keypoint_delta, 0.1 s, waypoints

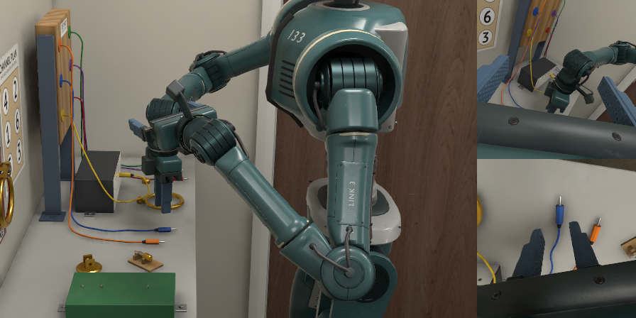R -142 698 1617, -1 100 -1, 41 -1 -91, 32. L -124 434 1419, -47 7 88, 87 -17 47, 110. Base. Camera 763, 1 34 94, 100 -4 0

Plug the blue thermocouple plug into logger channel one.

R503513497513500502485499494 L500500500 B500500500
